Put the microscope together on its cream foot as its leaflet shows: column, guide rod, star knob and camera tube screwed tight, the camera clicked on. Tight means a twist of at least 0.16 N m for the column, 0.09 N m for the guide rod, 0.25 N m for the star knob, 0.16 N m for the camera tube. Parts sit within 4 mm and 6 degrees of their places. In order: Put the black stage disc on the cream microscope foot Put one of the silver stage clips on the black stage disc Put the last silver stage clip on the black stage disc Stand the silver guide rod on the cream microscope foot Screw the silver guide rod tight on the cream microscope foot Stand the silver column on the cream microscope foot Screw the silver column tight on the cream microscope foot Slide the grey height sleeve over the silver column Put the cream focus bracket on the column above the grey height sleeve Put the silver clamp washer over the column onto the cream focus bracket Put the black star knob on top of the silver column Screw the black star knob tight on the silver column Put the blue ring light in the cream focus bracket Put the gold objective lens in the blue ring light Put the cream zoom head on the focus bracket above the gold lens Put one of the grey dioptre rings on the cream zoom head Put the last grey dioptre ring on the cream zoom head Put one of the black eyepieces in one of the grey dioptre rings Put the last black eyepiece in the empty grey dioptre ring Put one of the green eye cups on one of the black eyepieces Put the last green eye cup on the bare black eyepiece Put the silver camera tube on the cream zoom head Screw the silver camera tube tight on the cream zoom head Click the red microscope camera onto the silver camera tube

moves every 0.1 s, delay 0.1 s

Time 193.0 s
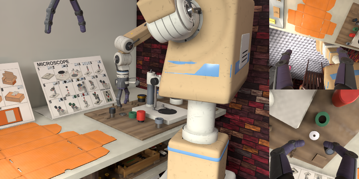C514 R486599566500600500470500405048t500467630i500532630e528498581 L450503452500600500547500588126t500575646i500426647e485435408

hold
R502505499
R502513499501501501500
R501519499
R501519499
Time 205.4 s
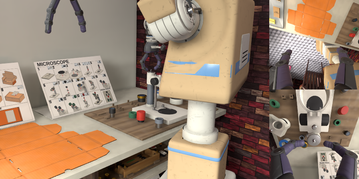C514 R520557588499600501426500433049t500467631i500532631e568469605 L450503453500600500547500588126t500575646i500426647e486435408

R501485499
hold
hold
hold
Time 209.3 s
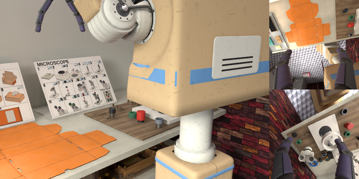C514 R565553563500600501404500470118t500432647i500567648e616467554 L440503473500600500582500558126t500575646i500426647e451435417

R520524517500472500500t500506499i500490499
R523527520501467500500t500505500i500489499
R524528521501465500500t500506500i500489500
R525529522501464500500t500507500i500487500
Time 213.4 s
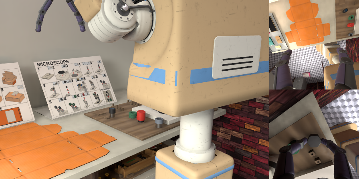C514 R596604591500600500521500402035t500474645i500526646e625500558 L440503473500600500582500558126t500575646i500426647e451435417

R499496499
R499488498
R497480497
R492472494
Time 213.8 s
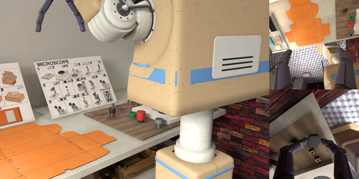C514 R595602590500600500521500402035t500474645i500526646e625500558 L440503473500600500582500558126t500575646i500426647e451435417

R485467491
R477464487
R472462484
R469461483
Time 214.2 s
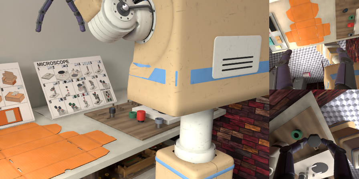C514 R588589587500600501521501402035t500474645i500526646e627494558 L440503473500600500582500558126t500575646i500426647e451435417

R469461482e483479503
R469462482e480475502
R472465484e479474501
R479473487
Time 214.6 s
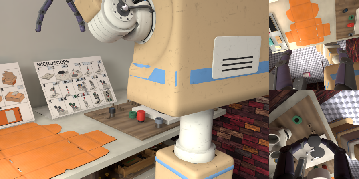C514 R576574580500600501521501402035t500474645i500526646e622486558 L440503473500600500582500558126t500575646i500426647e451435417

R485480491
R493490495
hold
hold
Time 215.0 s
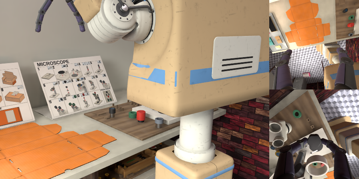C514 R571568577500600500521500402035t500474645i500526646e618480558 L440503473500600500582500558126t500575646i500426647e451435417

B500500501
B501496508
B504488521
B507478536
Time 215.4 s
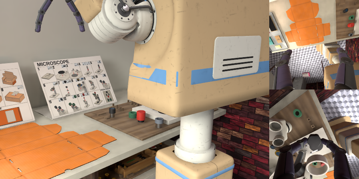C514 R570568578500600500523500403035t500474645i500526646e617480559 L440503472500600500581500559126t500575646i500426647e452435417

B510470551
R502500501 B513464562
B515460570
B515458574
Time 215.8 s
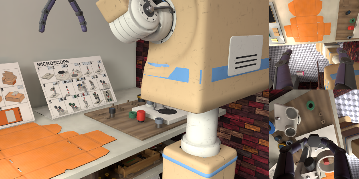C514 R557568591500600500537500407035t500474645i500526646e607480577 L445503467500600500571500570126t500575646i500426647e463435414

B516456577
B515458573
B514462566
B511468556
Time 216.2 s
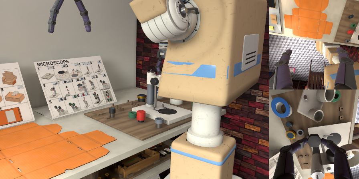C514 R535568605500600500556500417035t500474645i500526646e588480601 L452503460500600500555500584126t500575646i500426647e481435412

B509474544
B505484528
B502492513
hold
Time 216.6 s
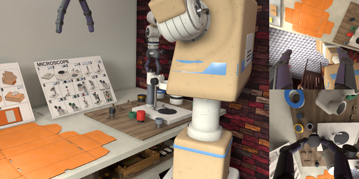C514 R523568610500600500565500424035t500474645i500526646e574480614 L456503457500600500545500589126t500575646i500426647e492435412

hold
hold
hold
hold
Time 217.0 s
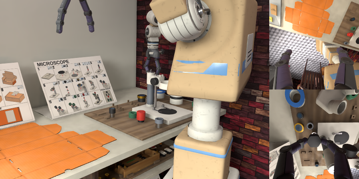C514 R523568610500600500565500424035t500474645i500526646e573480615 L457503456500600500545500589126t500575646i500426647e493435413

hold
hold
R502495498500494500500
R503492497500487500500
R505487495500478500500
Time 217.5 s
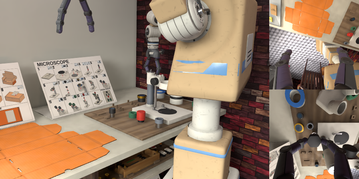C514 R523568610500600500567500425035t500474645i500526646e573480615 L457503457500600500545500589126t500575646i500426647e493435413

R506484494500472500500e503486497
R507482493500468500500e504483496
R506481493500466500500e505483496
R505481492500465500500e503486496
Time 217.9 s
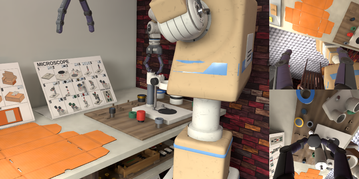C514 R525562608500600500589500454035t500474645i500526646e576475614 L457503457500600500545500589126t500575646i500426647e493435413

R503480491500465500500
R500479489500465499500
R497479487500465499500
R493478485500465500500
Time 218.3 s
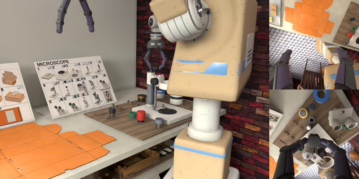C514 R526555605500600500600500502035t500474645i500526646e577470613 L457503457500600500545500589126t500575646i500426647e492435413

R491478483500465500500
R491479482500466500500e489480486
R491482481500466500500e489478484
R494487480500466500500e491482486
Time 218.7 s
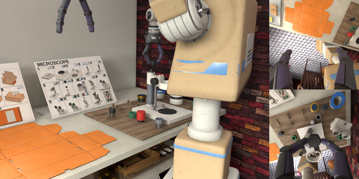C514 R523546599500600500587500549035t500474645i500526646e574463609 L457503457500600500545500589126t500575646i500426647e492435413

R497493480500468500500
R499498483500474500500
R500502486500479500500
R500508491499486500500
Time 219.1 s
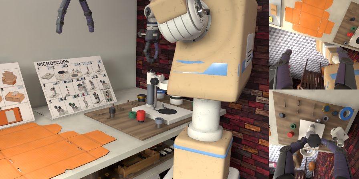C514 R521543591500600500558500582035t500474645i500526646e572458604 L457503456500600500545500589126t500575646i500426647e493435413

R501513495499493500500
R501510498
hold
hold
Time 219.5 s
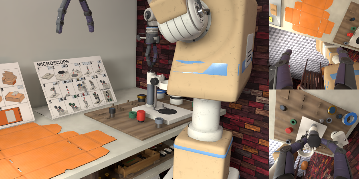C514 R521548589500600500546500589035t500474645i500526646e570460605 L457503457500600500545500589126t500575646i500426647e493435413

hold
R501499498
R500501498
R500503497
R500504498
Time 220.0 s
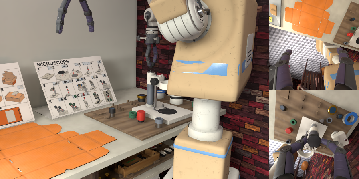C514 R521548589500600500546500589035t500474645i500526646e570460605 L457503456500600500545500589126t500575646i500426647e493435413

R501504498
R501504499
R501505499
R501505499
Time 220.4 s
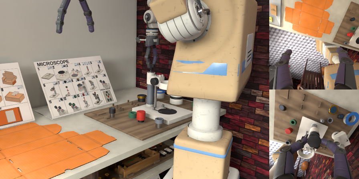C514 R520550588500600500546500589035t500474645i500526646e569461605 L457503457500600500545500589126t500575646i500426647e493435413

R501503499501499500500
hold
hold
R501500499500515501500t500519494i500472490
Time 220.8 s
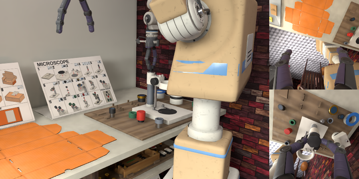C514 R520552588500600500546500589035t500474645i500526646e568462605 L457503456500600500545500589126t500575646i500426647e493435413

R501500499500531501500t500523491i500467486
R501500499500545500500i500466486
R501500499500551500500t500523491
R501500499500554500500
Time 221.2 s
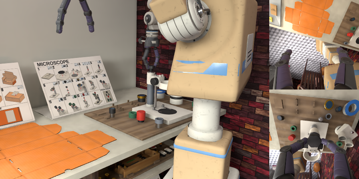C514 R520552588500600500575500567035t500475645i500526646e568463606 L457503457500600500545500589126t500575646i500426647e493435413

R501500499500556500500
R501500499499556500500
R501499499500556501500e498504501
R501499499500557501500e499498499
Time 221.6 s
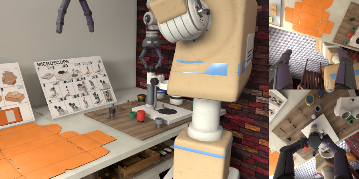C514 R520552588500600500600500498035t500475645i500526646e568466608 L457503457500600500545500589126t500575646i500426647e493435413

R501500499500556500500e498495497
R501499499500554500500
R501499499500556500500
R501500499500555501500
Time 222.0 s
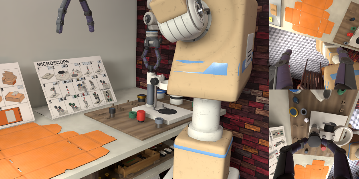C514 R520552588500600500569500427035t500475645i500526646e568465607 L457503456500600500545500589126t500575646i500426647e492435413

R501499499500555501500e499499499
R501499499500555500500e499494496
R501499498500555500500
R501499498500555500500
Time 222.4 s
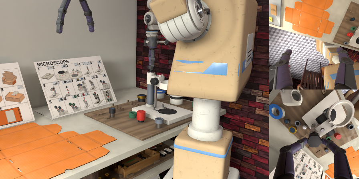C514 R521552589500600500498500400035t500475645i500526646e568465607 L457503457500600500545500589126t500575646i500426647e493435413

R501499499500556501500e498504502
R500499499500556501500e498498499
R500499499500556501500e498496497
R501499499499554500500
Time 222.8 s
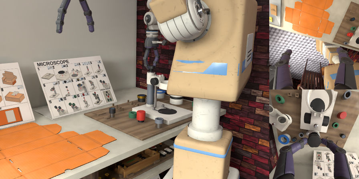C514 R521552588500600501428500430034t500475645i500526646e568465608 L457503457500600500545500589126t500575646i500426647e492435413

R501499499499554500500
R500499499500555500500e498503501
R500499499500555500500
R501499499500549501500
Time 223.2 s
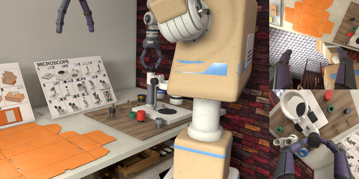C514 R521552588500600500400500499034t500474645i500526646e568466608 L457503457500600500545500589126t500575646i500426647e493435413

R501499499500540501500
R501499499500524500500
hold
hold
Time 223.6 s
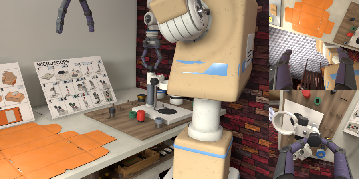C514 R521552588500600500415500552035t500475645i500526646e568467608 L457503457500600500545500589126t500575646i500426647e493435413

hold
R500499499500498500500t500512497i500482495
R500499499500495500500t500499500i500499500
R501499499500490500500t500498500i500502500
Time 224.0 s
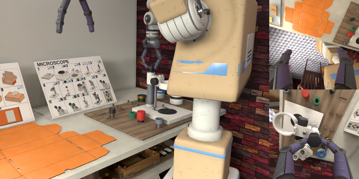C514 R520552588500600500414500552035t500474646i500526646e568467608 L457503457500600500545500589126t500575646i500426647e493435413

R501499499500483500500t500497500i500504500e499496498
R501499499501473500500t500496500i500505500
R501499499501465500500t500495500i500505500
R501499499500455500500t500497500i500503500
